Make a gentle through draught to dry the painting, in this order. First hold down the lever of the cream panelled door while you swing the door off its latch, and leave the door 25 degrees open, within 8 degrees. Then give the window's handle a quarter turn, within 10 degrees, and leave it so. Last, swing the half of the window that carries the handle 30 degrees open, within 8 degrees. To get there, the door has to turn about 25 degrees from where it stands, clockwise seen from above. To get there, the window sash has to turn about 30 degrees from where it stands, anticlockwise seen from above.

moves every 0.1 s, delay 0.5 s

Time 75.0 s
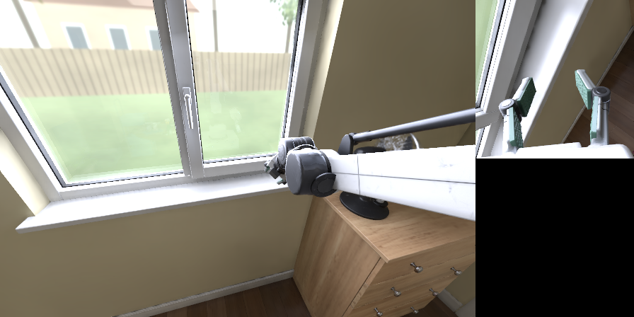C528 R537591395496574567570550449058e549495239 E486528

R448456506502483493500
R448457506503483493500
R448457506503483492500
R447457506504484492500
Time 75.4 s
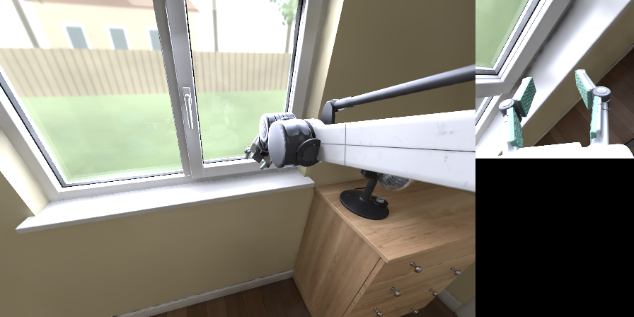C528 R518577397487574565583544466058e552496237 E486528

R447457508504485490500
R448458508505486489500
R449458509505486488500
R450459509506487487500
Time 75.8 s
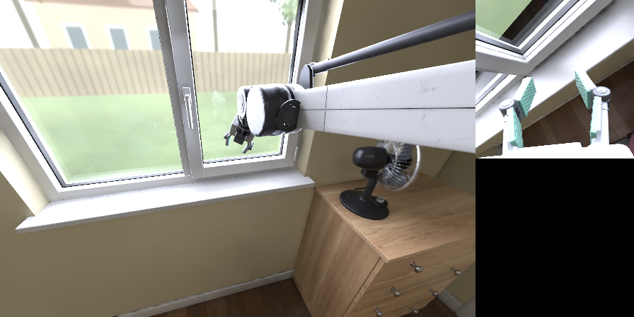C528 R500561399481575564592537485058e553495239 E486528

R454462509506489487500
R458466508506490487500
R464471508506492489500
R470476506505493490500
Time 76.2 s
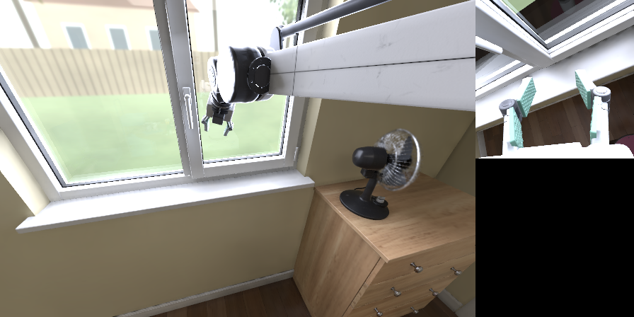C528 R482546402479574563597524503058e552495246 E486528

R481485504504496494500
R491493502
hold
hold
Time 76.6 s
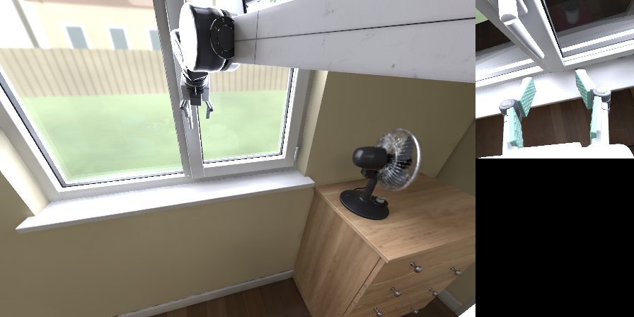C528 R466533405482574565598508518058e547494256 E486528

R500500500
R500502502
R497512513
R493524525
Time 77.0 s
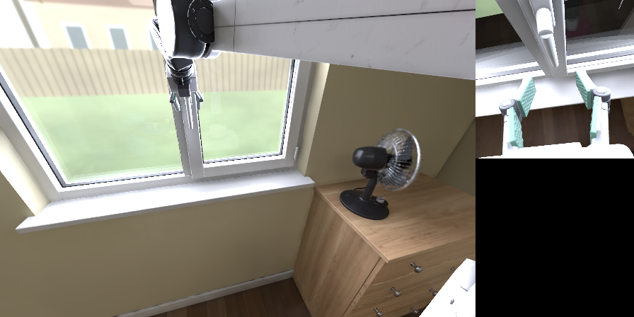C528 R460528406485572567597500522058e543495261 E486528

R490533534
R490535534
R492531529
R494525523
R497515514
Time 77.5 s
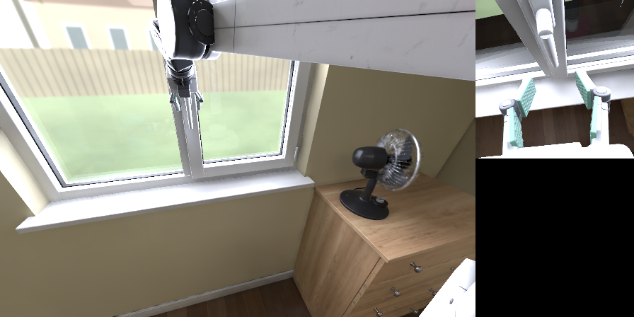C528 R460529407484572568597500522058e543495261 E486528

R499506506
hold
R500500500500500500460
R500500500500500500460
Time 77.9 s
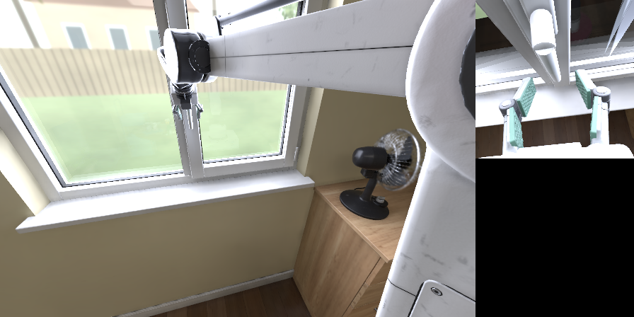C528 R456540419484572568597500522058e537496270 E486528

R500500500500500500460
R500500500500500500460
R500500500500500500461
hold
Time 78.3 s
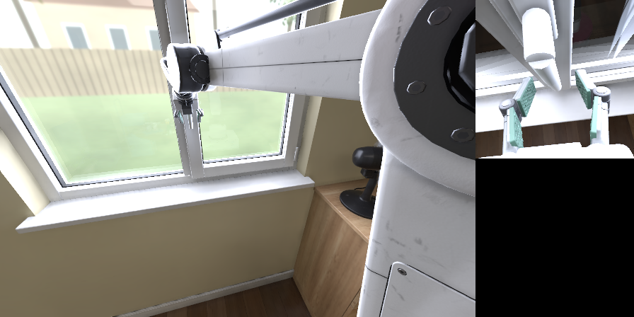C528 R456544422484572568597500522058e536497273 E486528

R500500500
hold
hold
hold
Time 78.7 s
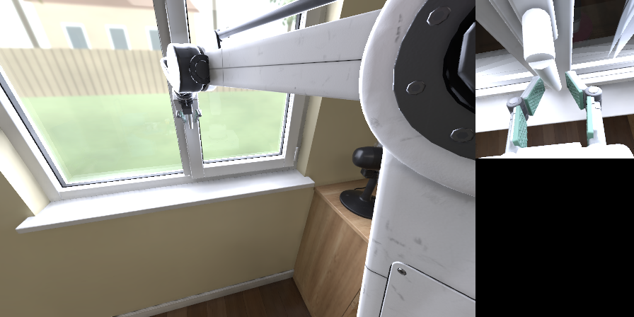C528 R456544422484572568597500522025e536497273 E486528

R504499501501500493500
R509499502503500487500
R514498503505500480500
R519497504506500477500
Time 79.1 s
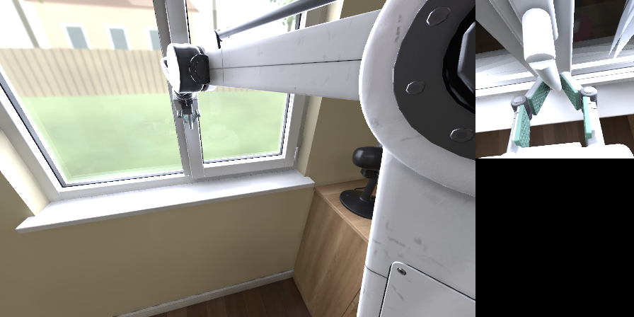C528 R456544422484572568597500522017e536497273 E486528

R524496506506501475500
R527494507506501474500
R529492508506502473500
R529490508507502473500
R528487507507502473500
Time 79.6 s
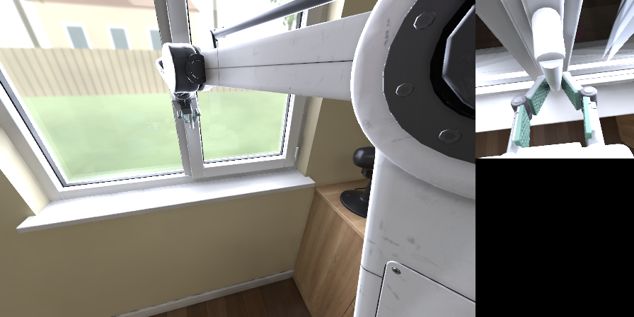C528 R457544423491572569597489523018e535497274 E486528

R527485507507502474500
R526483506507502474500
R525482506508502474500
R523480505508501474500
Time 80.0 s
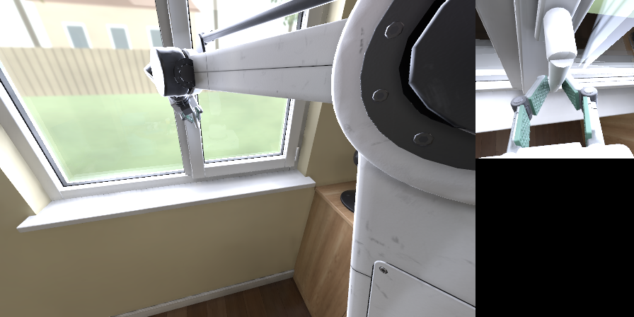C528 R461543423510567574590462522018e533497275 E486528

R521479505508501474500
R519478504508501474500
R517477504508501474500
R515476503508501474500
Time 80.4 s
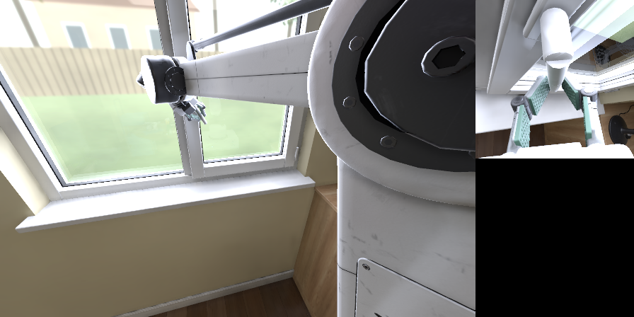C528 R467541424528557577575437520018e531498277 E486528

R513475503509501474500
R511474503509501474500
R509474502509501474500
R507474502508500474500
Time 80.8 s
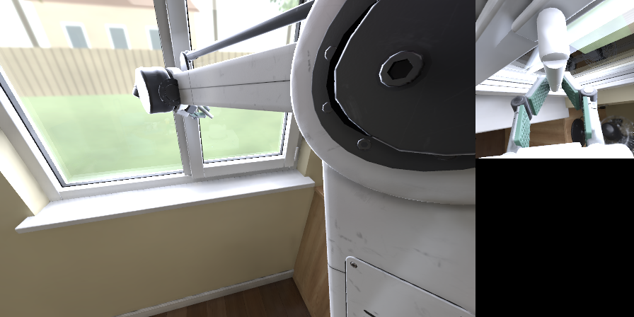C528 R471537425542542581554417515018e528499278 E486528

R505468501508500475500
R504469501508500476500
R502472501507500479500
R501480500506499485500
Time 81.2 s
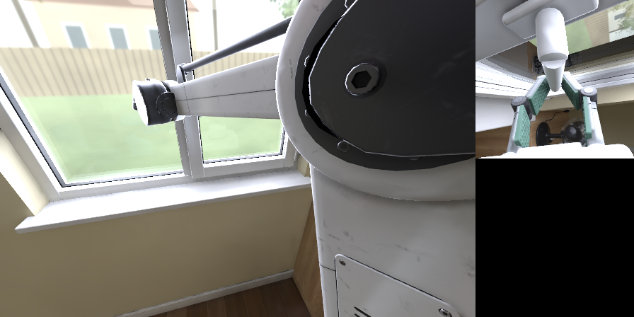C528 R474532426551523583528405509018e526500279 E486528

hold
hold
hold
R503486494504498498500
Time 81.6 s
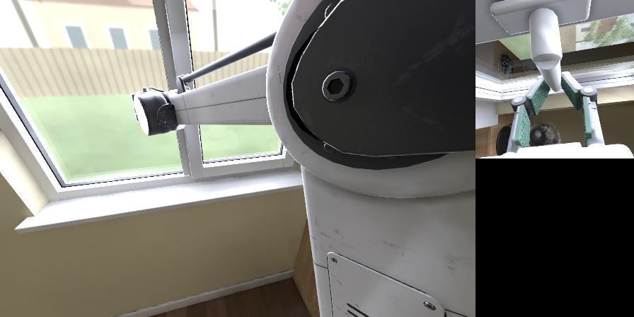C528 R475525426555503584501400503018e525500280 E486528

R506487487503496501500
R509490478502494504500
R513493470501493507500
R518494461501491506500
R522494453501489504500
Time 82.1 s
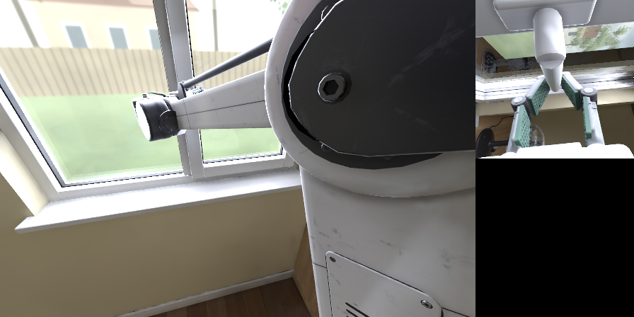C528 R475524426555496584491400501018e525500280 E486528

R528494447502487501500
R532496445502487500500
R534496447502487500500
R536496450502487500500
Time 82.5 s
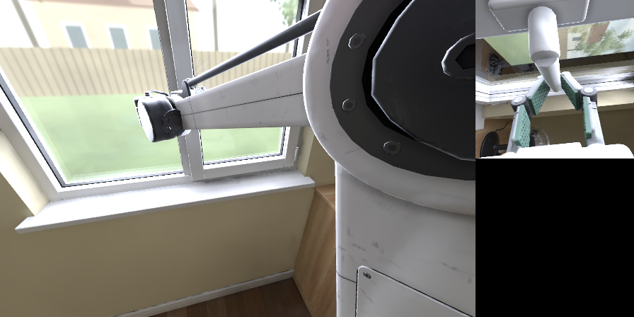C528 R477524421549500587497400502018e530498274 E486528

R538496452502486500500
R540496454502487500500
R538496460502488500500
R534496466501490500500
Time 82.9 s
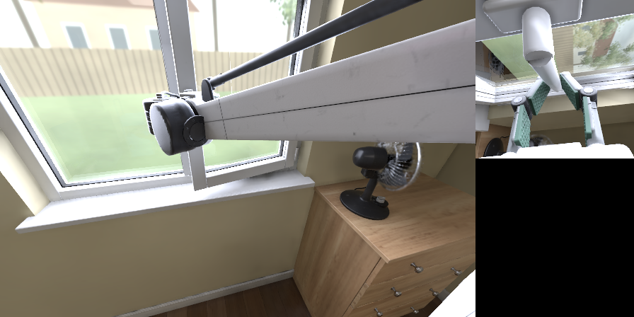C528 R485524405535502594500400502017e547494255 E486528

R527496475501493500500
R521496482501495500500
R513497490
R507497496
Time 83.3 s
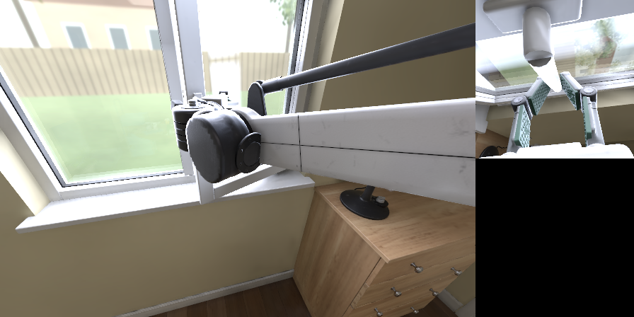C528 R497524389517501598500400501017e567498231 E486528

hold
hold
R501500501501500500537
hold
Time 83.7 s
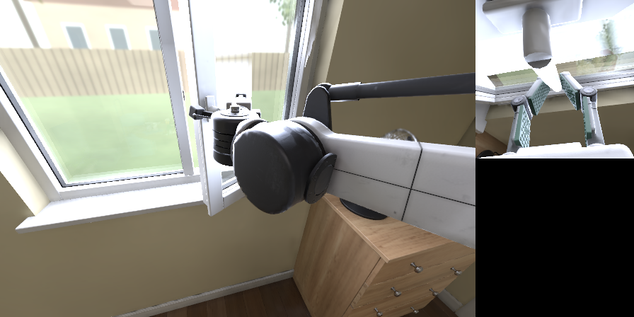C528 R507524378506501600500400501017e578506214 E486528

hold
hold
hold
hold
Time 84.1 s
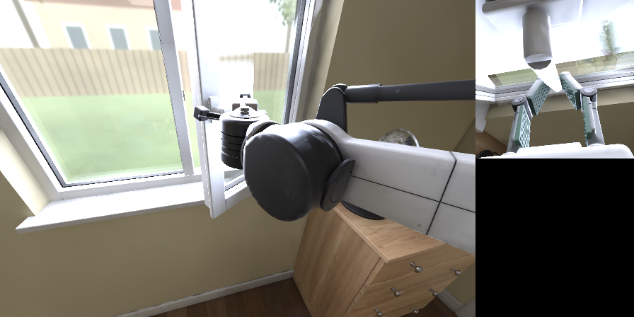C528 R509524377505501600500400501017e579508211 E486528

R500500499500500500514
R500500490
R499500480500500500527
R499499470
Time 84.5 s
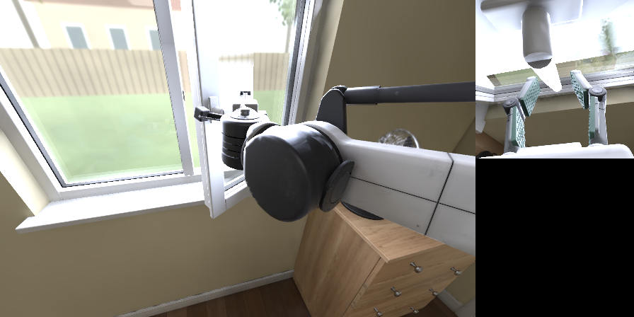C528 R509524377505501600500400501053e578507211 E486528

R499499465501500500523
R498500462
R498500458500500500526
R498500456
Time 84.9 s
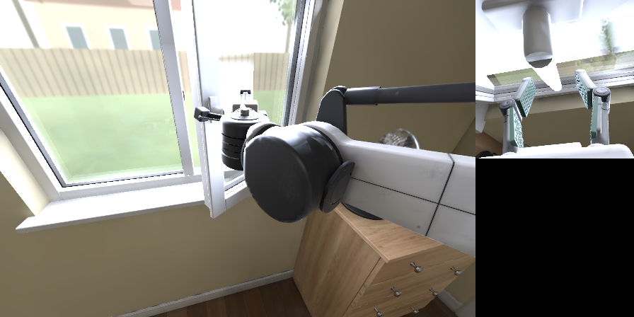C528 R509524377505501600500400501062e579508211 E486528

R498500458
R499500471
R499500486
hold
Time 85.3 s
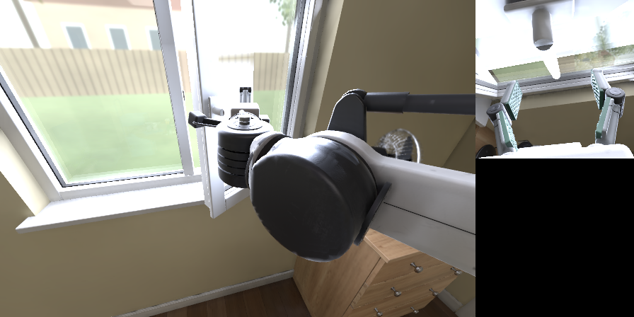C528 R508524365505500600500400500098e589513207 E486528

hold
hold
hold
hold
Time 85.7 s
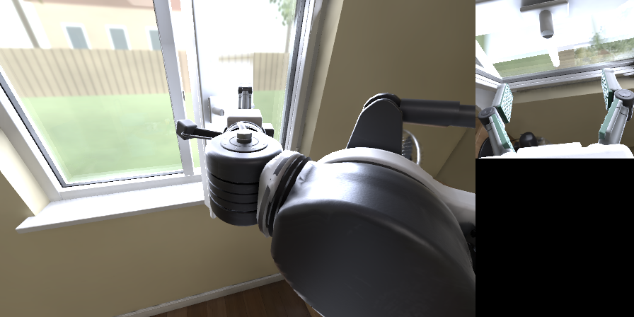C528 R507524351505501600500400501114e605521209 E486528

hold
hold
hold
hold
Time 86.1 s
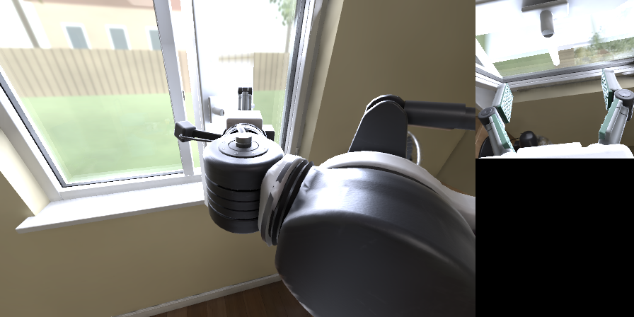C528 R507524350505501600500400501114e606521210 E486528

hold
hold
hold
hold
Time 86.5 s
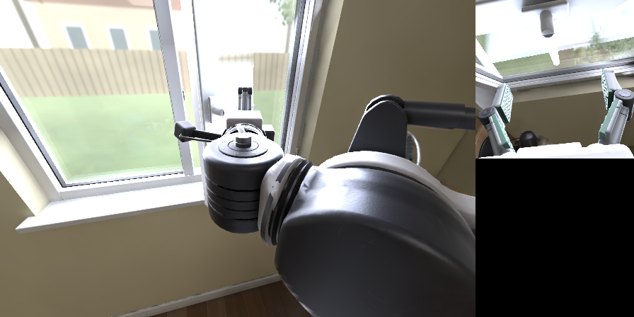C528 R507524350505500600500400500114e606521210 E486528

hold
hold
hold
hold
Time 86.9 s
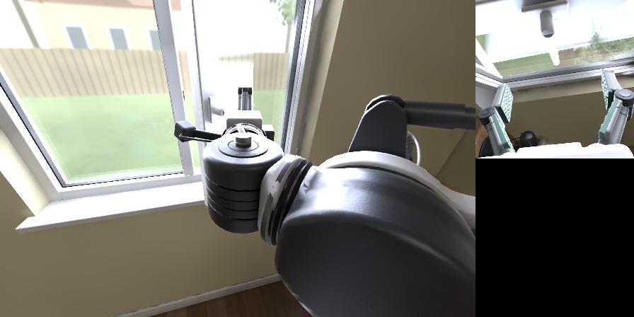C528 R507524350505500600500400500114e606521210 E486528

done
